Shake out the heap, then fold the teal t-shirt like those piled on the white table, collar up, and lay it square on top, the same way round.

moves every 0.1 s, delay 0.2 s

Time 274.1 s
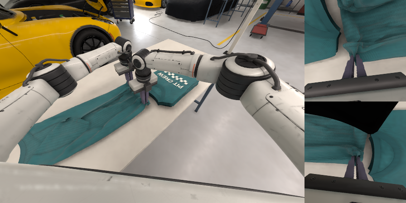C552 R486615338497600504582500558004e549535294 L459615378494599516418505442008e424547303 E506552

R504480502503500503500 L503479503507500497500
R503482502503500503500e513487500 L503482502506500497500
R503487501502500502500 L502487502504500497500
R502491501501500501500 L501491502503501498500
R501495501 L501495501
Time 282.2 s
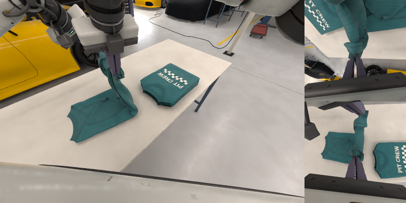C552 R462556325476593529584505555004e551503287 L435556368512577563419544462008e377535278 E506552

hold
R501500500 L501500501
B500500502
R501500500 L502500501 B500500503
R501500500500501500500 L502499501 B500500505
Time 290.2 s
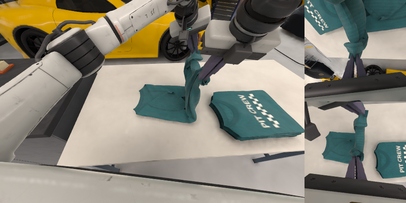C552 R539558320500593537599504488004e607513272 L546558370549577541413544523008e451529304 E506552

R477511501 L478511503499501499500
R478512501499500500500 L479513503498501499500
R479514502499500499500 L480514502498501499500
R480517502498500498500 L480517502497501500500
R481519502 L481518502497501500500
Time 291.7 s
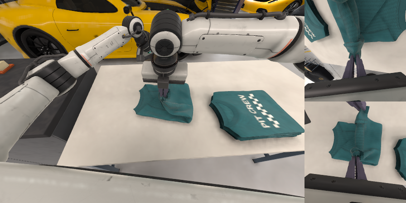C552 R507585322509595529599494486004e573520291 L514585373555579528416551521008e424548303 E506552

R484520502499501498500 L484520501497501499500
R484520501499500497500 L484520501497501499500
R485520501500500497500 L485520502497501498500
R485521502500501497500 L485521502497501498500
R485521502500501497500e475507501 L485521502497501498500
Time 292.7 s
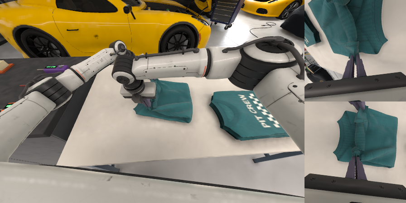C552 R490607324522594526597481485003e547531294 L497607375561578517421558519008e418559299 E506552

R491517501499500496500 L491517501497501499500
R494512501 L494513501497501499500
R496507500500500499500 L496508501
R498503500 L499503500
hold
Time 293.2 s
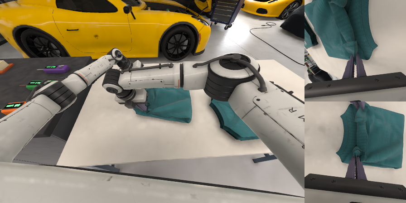C552 R486616325528593524596475484003e538536292 L492616376563577511423562517008e421561299 E506552

R500500500
hold
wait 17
R500501500 L499501500
R499502500499500499500 L499502500
R499503500 L499503500
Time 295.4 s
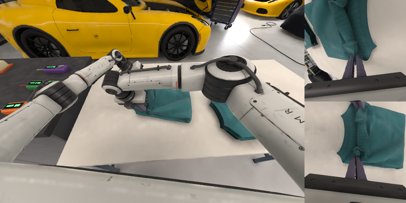C552 R485616325528593524595475484003e537537292 L492616376563577511423561517008e421561299 E506552

R498504500 L499503501
R498504501 L498503501
R498503501500500500510 L497503500500500500505
R499501500500500500507 L497502500
R499501500501500500525 L497501501500500500520
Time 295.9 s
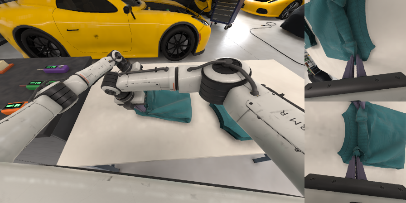C552 R484618325529593523595474484003e535538291 L491618376563577511423561517008e421562299 E506552

R499500500
R499500500 L499500500
L499500500
R500500501
hold
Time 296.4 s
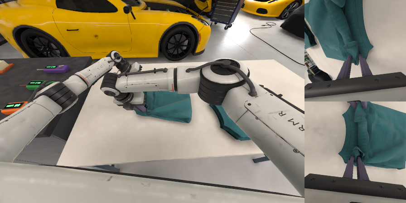C552 R484618325529592524595474484029e535538291 L490618376563577511423561517028e421562299 E506552

hold
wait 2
R499500500500500502500 L499500500500500501500
R497500500500500504497 L498500500500500503497
R496501501499499507500 L495501501501500505508
R494501501499499509497 L493501501502499507507
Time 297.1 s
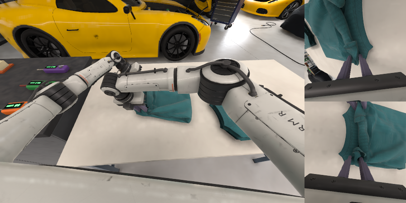C552 R484618325528593524596476484028e536538291 L490618376562577511422561517028e421561299 E506552

R493501501500499511500 L491502501502499508500
R491501501500499512497 L489502501501499509497
R490501501500498513500 L488501502501499510500
R490501501500498512496 L488501502502499509500
R489501502500499511500 L486501501502499507500
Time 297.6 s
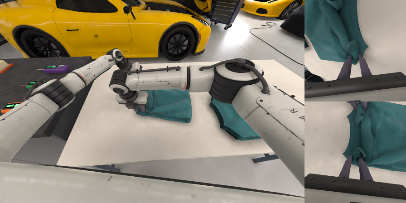C552 R480619325509597524599494486025e547540293 L485619377550585514414548517022e419558299 E506552

R487501502501499509500 L484500502502499505497
R485501502502499508500 L482500502501499504500
R485500502502499508497 L482501502501499504497
R486500502502499508500 L483501503502499504500
R488499501502499508500 L485500502502500504505
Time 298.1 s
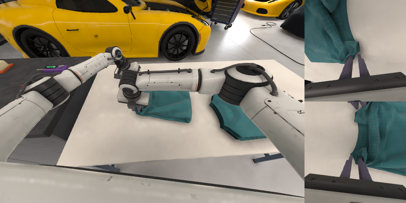C552 R473619326490596526599513489018e552543294 L477619378540590518409538516016e415557299 E506552

R491498501501499506500 L489498501
R494497501501500503506 L492497501500500501508
R496494500 L493494501
R497490500500500500510 L494490501500500500504
R497486500 L495486501
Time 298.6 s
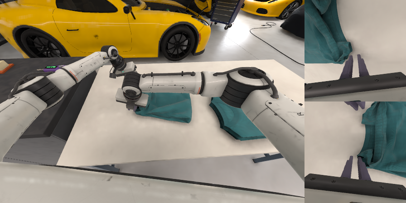C552 R467618327480594528597523490019e554544293 L470618378536591520407533517024e412555298 E506552

R497484500500500500507 L496483501
R499484501 L497482500
R500485501 L498484500500500500504
R500488500 L500487500
R500491500 L500491500
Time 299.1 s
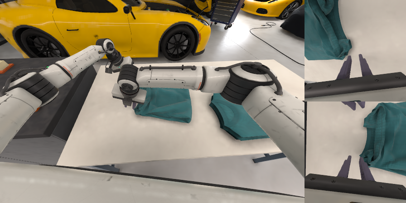C552 R466610327480594528597523490030e553540294 L468610379536591520407533517032e410552298 E506552

L500496500
hold
R500500500
hold
R500499500500499500503 L500499499500500501500
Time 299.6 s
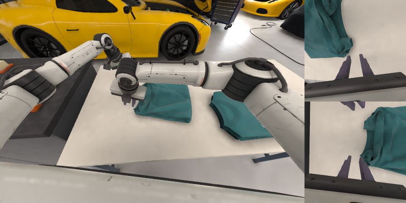C552 R466607327481594528597523490030e553539294 L468607379536591520407533517032e409551299 E506552

R504494499500497499500 L500494497500500502500
R510487497499495498505e507488501 L500488494500501503503
R517478494498491496500 L499480489500503504500
R523471492498488494503 L498474485500504506506
R528467491498486493500 L499471483500505508500
R531466491498484492503 L500471481499505508509
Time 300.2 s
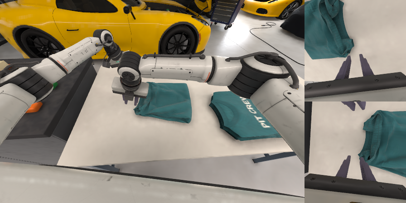C552 R472600325482595525598519500039e559533294 L467601375532593519406528520032e407547298 E506552

R532472492498484492500 L500475481499505508500
R532478493498484492500 L501480482499505508500
R533484493497483494500 L503485483499505506500
R533487493497482495500e526492494 L505487484499505504500
R533489494498482496500e526493493 L506489484499505503500
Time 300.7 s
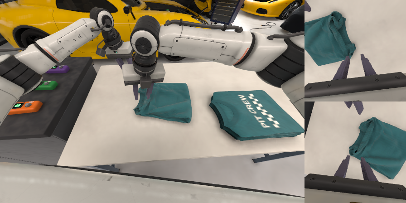C552 R489585321489598517595506529041e571526292 L468588365519597516405514528041e407539299 E506552

R533490495498482496500e526495492 L507490484499505503500
R533491495497482496500 L509491485499505504500
R533491495497482496500 L510490486499505504500
R533492495497482496500 L511491486499505503500
R533493495498482496500 L512493485498505503500
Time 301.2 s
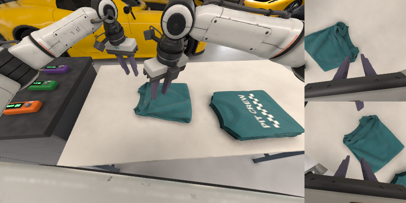C552 R507579318491599509580502560041e585523288 L472582357514598514407508537041e408536300 E506552

R533494495498482496500 L512494486498505503500
R534495495497483496500 L512495486499504503500
R533496495497482496500 L512496486499504504500
R532496495498482496500 L512496486499505504500
R532497495498482497500e518498488 L511497486499505503500
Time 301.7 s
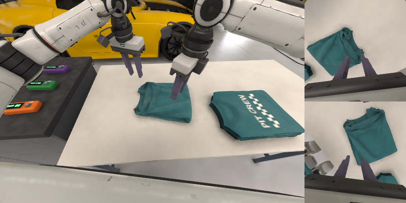C552 R525576315496600503556500583041e596524283 L478578349509599511410503544041e413533302 E506552

R531498495498482497500 L510498485499505502500
R530498495499482498500 L511498485499504502500e505490501
R529499495500482499500 L511498485499503502500e506488501
R529499495500482499500 L511499485499503501500
R529499495500481499500 L511500485498504501500
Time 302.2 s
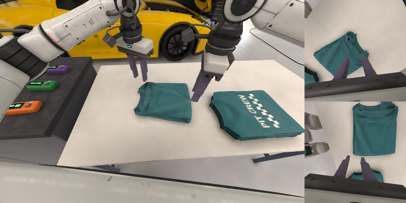C552 R542574312500600500525500597041e607525275 L484577341504600509415499552041e417529303 E506552

R528499495500481500500 L511498486498504500500e505494501
R528500495500482500500 L511498485498504501500e504489500
R528499495500482500500 L511499485499504501500e507492501
R528499495500482499500 L511500485499503501500e507496501
R527499495500482499500 L511499485498503501500
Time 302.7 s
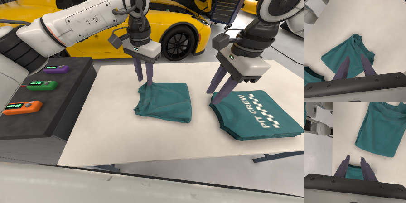C552 R558574310500600500490500599041e617527266 L490576333503600506419499558041e420526303 E506552

R527499495500481500500 L511499485498504501500
R527500495499481500500 L511500486498504501500
R527500495499482500500 L511500486498503501500e507493500
R526500495500482500500 L511500485499503501500e506487499
R525499494500482499500 L511499485499504501500
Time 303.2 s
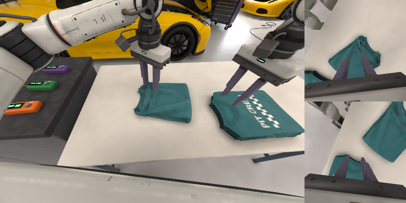C552 R572574307500600499456501590041e624529256 L496576325501600503423499563041e425524304 E506552

R523499494500483499500 L511499486499504501500
R520500496500485500500 L509500488498503500500
R516500497500488500500 L507500491499502500500
R510500498500492500500 L505500494
R505500499
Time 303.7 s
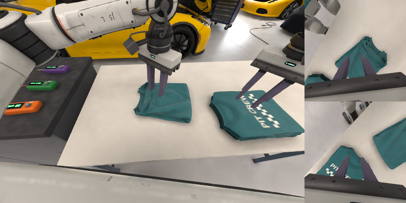C552 R585573304500600500431500572041e628530247 L502576318500600501427500568041e429522304 E506552

hold
hold
hold
B500500501
B500500506
B500500512
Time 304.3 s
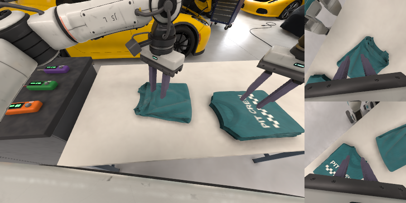C552 R587573304500600500427500569041e628530246 L503576317500600501427499568041e430522304 E506552

B500500519
B500500525
R499500500 B500500531
B500500537
R499500501500499500500 L499500500 B500500543
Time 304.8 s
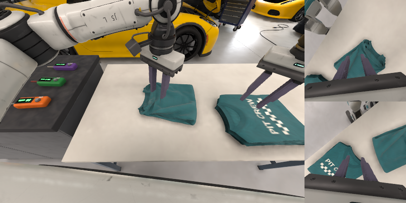C552 R587573304500600500427500569041e628530247 L503576317500600501427499568041e430522304 E506552

B500500549
B500500554
B500500559
B500500563
B500500567
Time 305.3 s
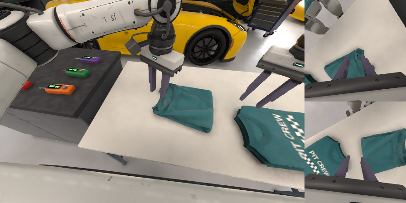C552 R587573304500600500427500568041e628530247 L502576317500600501427499568041e429522304 E506552

B500500571
B500500574
L499500500 B500500577
B500500580
R499500500 B500500582
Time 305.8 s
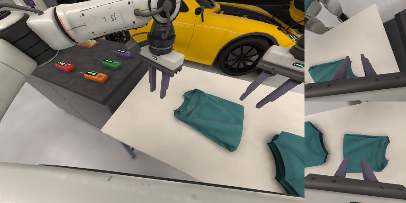C552 R587573304500600499427501568041e628530247 L502576317500600501427499568041e429522304 E506552

B500500583
B500500584
R500500500 B500500584
B500500584
B500500584
